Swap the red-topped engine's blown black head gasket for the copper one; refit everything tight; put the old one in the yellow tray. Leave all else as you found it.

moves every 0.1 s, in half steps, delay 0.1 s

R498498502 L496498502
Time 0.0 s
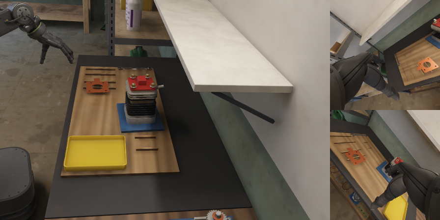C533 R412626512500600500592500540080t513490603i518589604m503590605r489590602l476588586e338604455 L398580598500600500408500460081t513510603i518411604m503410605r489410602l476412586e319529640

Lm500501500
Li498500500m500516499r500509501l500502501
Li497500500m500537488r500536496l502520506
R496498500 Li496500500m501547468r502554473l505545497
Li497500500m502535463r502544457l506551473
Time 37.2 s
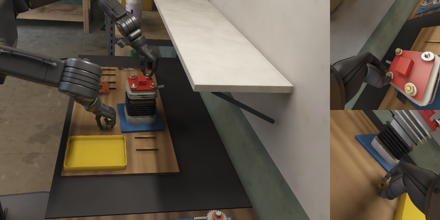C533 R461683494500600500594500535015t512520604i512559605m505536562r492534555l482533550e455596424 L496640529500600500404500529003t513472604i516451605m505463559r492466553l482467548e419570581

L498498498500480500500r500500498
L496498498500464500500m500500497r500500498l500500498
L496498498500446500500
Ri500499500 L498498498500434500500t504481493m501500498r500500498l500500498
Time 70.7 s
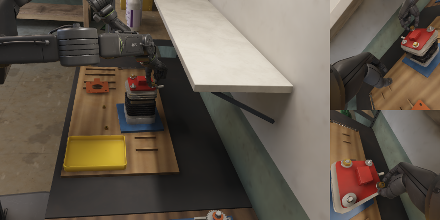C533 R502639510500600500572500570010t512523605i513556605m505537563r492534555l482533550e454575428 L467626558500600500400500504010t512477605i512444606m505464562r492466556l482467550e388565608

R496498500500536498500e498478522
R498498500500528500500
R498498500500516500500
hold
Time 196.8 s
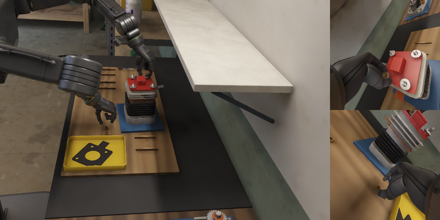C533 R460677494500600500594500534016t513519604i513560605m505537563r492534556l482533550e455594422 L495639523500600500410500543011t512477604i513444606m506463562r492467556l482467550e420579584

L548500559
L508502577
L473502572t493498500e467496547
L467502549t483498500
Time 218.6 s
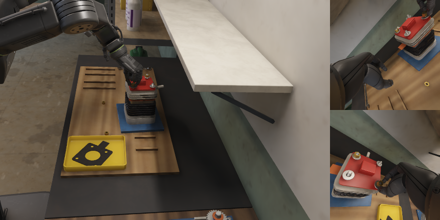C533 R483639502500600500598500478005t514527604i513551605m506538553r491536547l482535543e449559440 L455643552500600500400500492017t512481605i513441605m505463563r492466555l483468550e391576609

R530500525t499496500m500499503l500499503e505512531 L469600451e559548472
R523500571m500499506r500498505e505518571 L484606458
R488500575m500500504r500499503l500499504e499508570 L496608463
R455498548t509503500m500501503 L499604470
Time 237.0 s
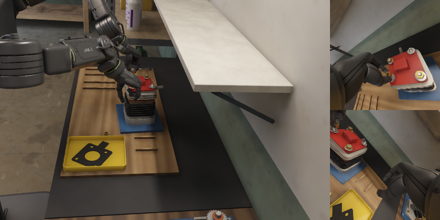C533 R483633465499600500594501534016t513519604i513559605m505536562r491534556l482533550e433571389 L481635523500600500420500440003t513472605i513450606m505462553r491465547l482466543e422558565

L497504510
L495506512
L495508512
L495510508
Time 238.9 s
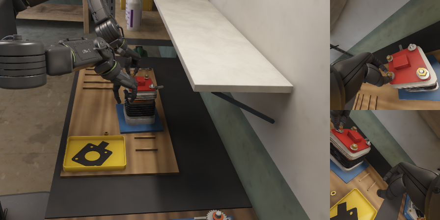C533 R478637469500600500594500534016t513519604i513559605m505536562r491534556l482533550e436572391 L480639525500600500421500439005t514473605i513450606m505462553r491464547l482465543e422560567

R422576552 L466504519t499501500i500498500
R430586551e550534557 L468500499t499504500i499494500m500500502r500500501l500500501
R447598545e552546564 L498498460m500501505r500502505l501503503
R464604541e549558567 L537498433m500501504r500501504l500501503
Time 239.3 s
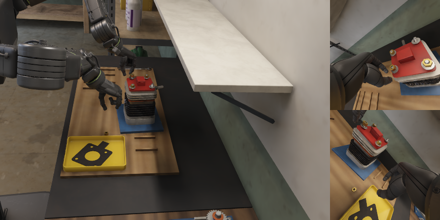C533 R465653478500600499594501534016t513519604i513559605m505536562r491534556l482533550e444578400 L476639525500600500421500439009t513476605i513446606m505462555r492465548l482465544e422559567

R476610536e544570565 L561500456m500501506r500502504l500501505
R487608533 L559500498i501505499r500501504l500501504
R489590525 L515498552i501503499m500500504r500500504l501501503
R492566521 L466498577l501500502
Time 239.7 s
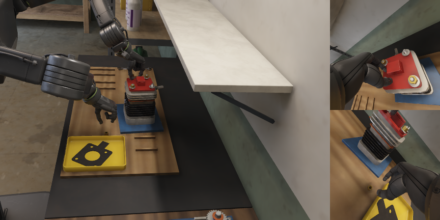C533 R463672483499600500594501534016t513519604i513559605m505536562r491534556l482533550e451590411 L486640523499600500421500439011t513477605i513444606m506463561r492467554l482467549e425562563

R492534515 L435496550e471480549
L435498503r500500501l500500501
L479498452t495495499
L530500425
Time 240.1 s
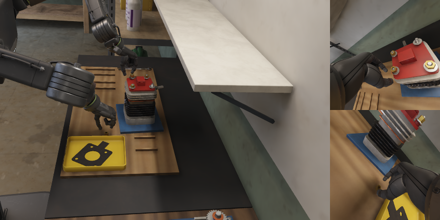C533 R461677486499600500594501534016t513519604i513560605m505536562r491534556l482533550e452595413 L476639526501600500421500439011t513478605i513445605m506463562r492466555l482467550e422559568

L561502452t500499500
L559500498e514520483
L513498554e489498533
L464496579e469482563
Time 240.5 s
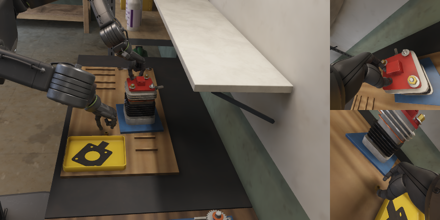C533 R462677485499600500594501534016t513519604i513560605m505536562r491534556l482533550e452594413 L486640523499600500421500439010t513477605i513444605m506463562r492466556l482467550e424562563

L435498550e473480550
R496498504 L435500503t493498499
L479500454t492495499
L530500427t497499499
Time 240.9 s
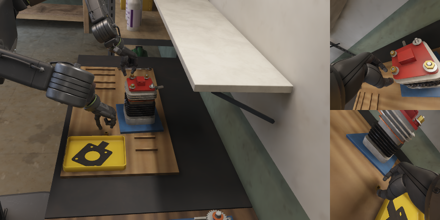C533 R462676486499600500594501534016t513519604i513560605m505536562r491534556l482533550e452595413 L477639524500600500421500439011t513477605i513444605m506463562r492466556l482467550e422560568

L559500452t498500500
L559500498e514520483
L513500554e489498533
L464498579
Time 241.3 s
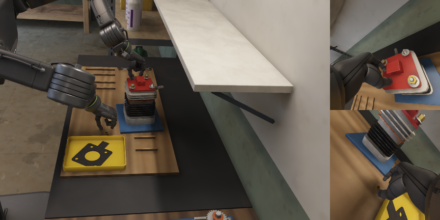C533 R462677485499600500594501534016t513519604i513560605m505536562r491534556l482533550e452595413 L486640523499600500421500439011t512477605i513444605m506463562r492466556l482467550e424563563

L435496550
L437500504
L481500450
L530500425e531516431
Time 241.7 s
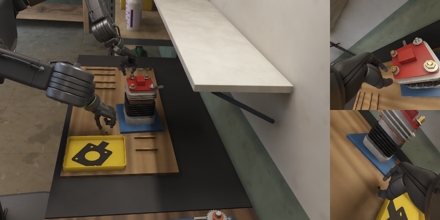C533 R462677486499600500594501534016t513519604i513560605m505536562r491534556l482533550e452595413 L476640526501600500421500439011t512478605i513444605m506463562r492466556l482467550e422560568

L559500452e528522445
L559500498
L515500552
L466498577
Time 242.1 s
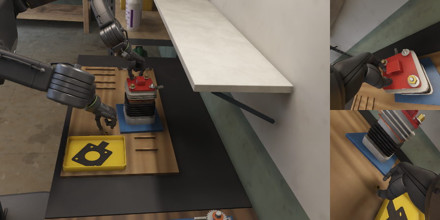C533 R462677485499600500594501534016t513519604i513560605m505536562r491534556l482533550e452595413 L485640524500600500421500439013t515480605i513444605m506463562r492466556l482467550e424563563

L435496550
L435498503t493495499e487482511
L481500450e514496459
L530500425t500499500e531514431
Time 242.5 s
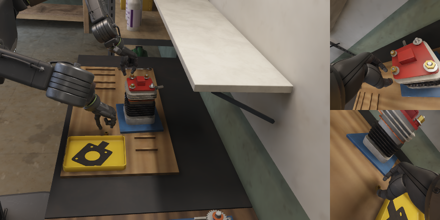C533 R462677486499600500594501534016t513519604i513560605m505536562r491534556l482533550e452595413 L476640526501600500421500439011t512477605i513444605m506463562r492466556l482467550e422560567

L559500452e527524448
L559500496
L515500552
L466498577
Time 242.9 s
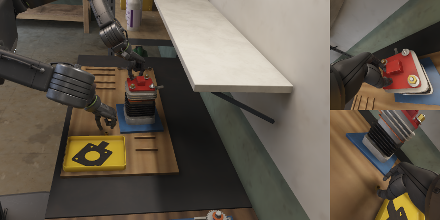C533 R462677485499600500594501534016t513519604i513560605m505536562r491534556l482533550e452595413 L485640524500600500421500439013t516479605i513444605m506463562r492466556l482467550e424563563

L435498550
L431500509e486482517
L453500487e497486494
L477500486
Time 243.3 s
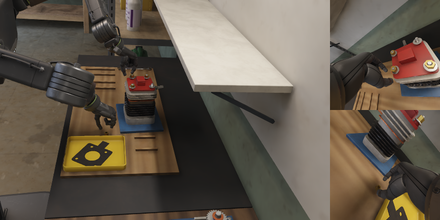C533 R462677486499600500594501534016t513519604i513560605m505536562r491534556l482533550e452594413 L475640527501600500421500439011t513477605i513444605m506463562r492466556l482467550e421559569

hold
hold
hold
hold
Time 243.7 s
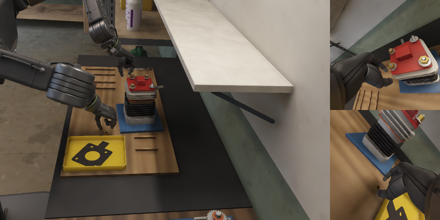C533 R462677485499600500594501534016t513519604i513560605m505536562r491534556l482533550e452595413 L475640527500600500421500439011t513477605i513444605m506463562r492466556l482467550e421559569

hold
hold
L496498500
L496498500
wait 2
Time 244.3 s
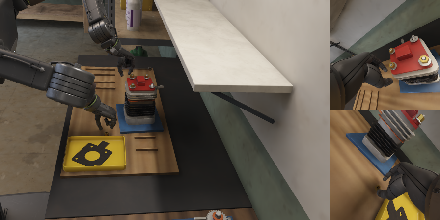C533 R462677485499600500594501534016t513519604i513560605m505536562r491534556l482533550e452595413 L474640526500600500421500439011t513477605i513444605m506463562r492466556l482467550e421559569

L526498464
L550498439
L565500456
L561500496
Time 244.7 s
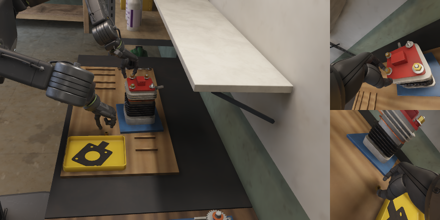C533 R462677486499600500594501534016t513519604i513560605m505536562r491534556l482533550e452595413 L481640520500600500421500439012t513477605i513442606m506463562r492466556l482467550e425562562

L517502548e491502531
L466498575e472484561
L433496549e471476547
L435498503
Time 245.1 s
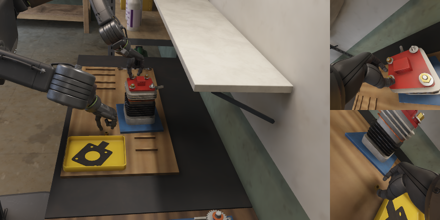C533 R462677485499600500594501534016t513519604i513560605m505536562r491534556l482533550e452595413 L480640528500600500421500439013t515479605i513444605m506463562r492466556l482467550e421560569

L481500450
L530500425
L559502452
L559500496
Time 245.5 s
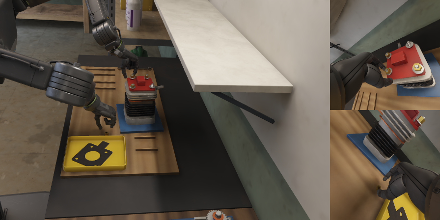C533 R462677485499600500594501534016t513519604i513560605m505536562r491534556l482533550e452595413 L483640520500600500421500439012t513477605i513443606m506463562r492466556l482467550e425562562

L515500552e491500533
L464498577e472482561
L433496549e473476548
L435500503
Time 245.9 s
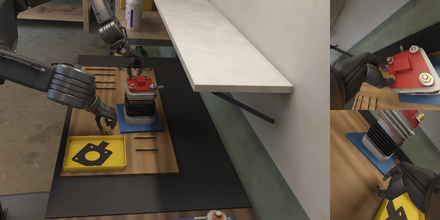C533 R462677485499600500594501534016t513519604i513560605m505536562r491534556l482533550e452595413 L478640529501600500421500439012t513478605i513444605m506463562r492466556l482467550e421560569

L483500448
L532500423
L559500452
L557500498e514520481
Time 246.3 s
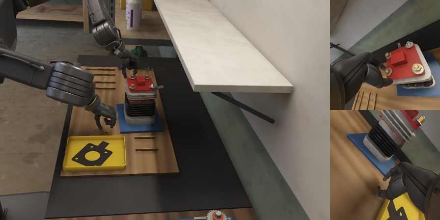C533 R462677486499600500594501534016t513519604i513560605m505536562r491534556l482533550e452594413 L482640520500600500421500439012t513477605i512442606m506463562r492466556l482467550e425562562

L515500554e489500533
L466498577e472484561
L439496542
L441504492
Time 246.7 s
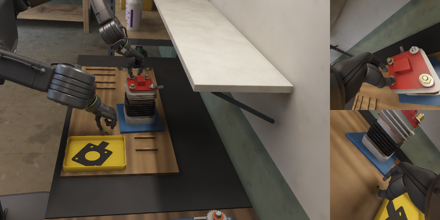C533 R462677485499600500594501534016t513519604i513560605m505536562r491534556l482533550e452595413 L479640528500600500421500439012t515478605i513444605m506463562r492466556l482467550e422561569

L483502446
L525500432
L549500469
L547500513e506512497
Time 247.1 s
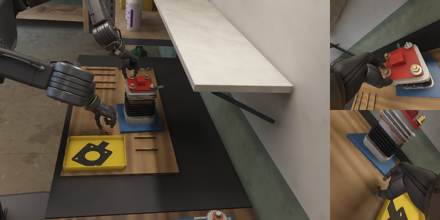C533 R462677485499600500594501534016t513519604i513560605m505536562r491534556l482533550e452595413 L483640520500600500421500439011t513477605i513443606m506463562r492466556l482467550e425563562

L510498557
L469496571
L444498535
L449500487t494494499
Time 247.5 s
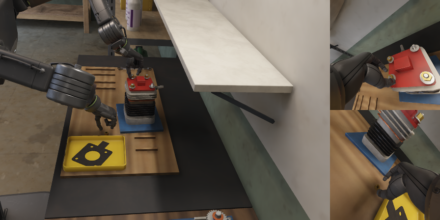C533 R462677485499600500594501534016t513519604i513560605m505536562r491534556l482533550e452595413 L478640528500600500421500439012t514478605i513444605m506463562r492466556l482467550e422561570

L486500442e517502453
L525500428e527512434
L539500456t500500499
L531500489t500501500i501508499
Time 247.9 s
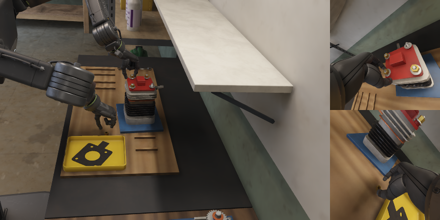C533 R462677486499600500594501534016t513519604i513560605m505536562r491534556l482533550e452595413 L481640519500600500421500439011t512476604i513442606m506463562r492466556l482467550e425562561

L508498521t500501500
L491496533
L483498528
L486500517
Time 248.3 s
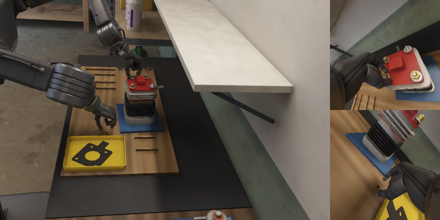C533 R462677485499600500594501534016t513519604i513560605m505536562r491534556l482533550e452595413 L481640524500600500421500439011t512477604i512445605m506463562r492466556l482467550e424562565

L493498507
hold
hold
hold
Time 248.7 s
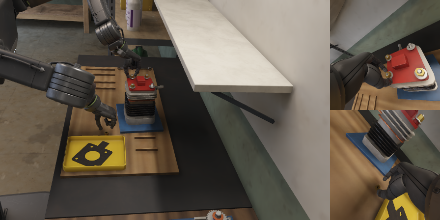C533 R462677485499600500594501534016t513519604i513560605m505536562r491534556l482533550e452595413 L481640524500600500421500439011t512477604i512445605m506463562r492466556l482467550e423562566

L496500502500488500500
L498498502500476500500
L498498502500462500500e512500465
L500498502500456500500e509490451
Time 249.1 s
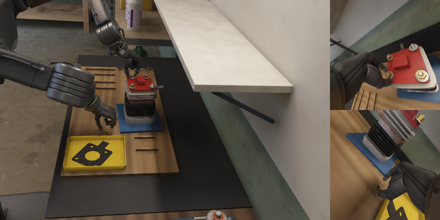C533 R462677485499600500594501534016t513519604i513560605m505536562r491534556l482533550e452595413 L481640524500600500432500427011t512477604i512445605m506463562r492466556l482467550e424562563

L498498502500460500500
L498498502500468500500t500498500i500503500e504490460
Lt500495500i500505500
L498498504500492500500
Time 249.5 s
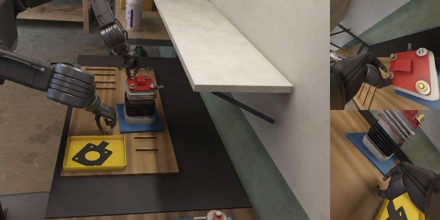C533 R462677485499600500594501534016t513519604i513560605m505536562r491534556l482533550e452595413 L481640525500600500445500416008t512476604i513447605m506463562r492466556l482467550e425560556

Lt500495500i500505500
Lt501500500i500505500
L498498502i500505500
Lt500492498i501507498r500500499l500500499
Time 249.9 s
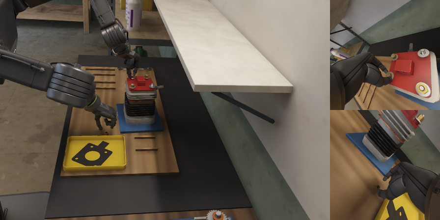C533 R462677485499600500594501534016t513519604i513560605m505536562r491534556l482533550e452595413 L481640525500600500446500416005t513475605i513451606m506463562r492466556l482467550e425559556

Lt501483495i502513495m500500498r500500497l500500498
L498500500500502500500t502477492i504518491m500500497l501500498
L498500500500512500500l501500498
L498498502500528500500t502478492i504519492m500500497r500500498l501499498
L498498502500546498500r500500498
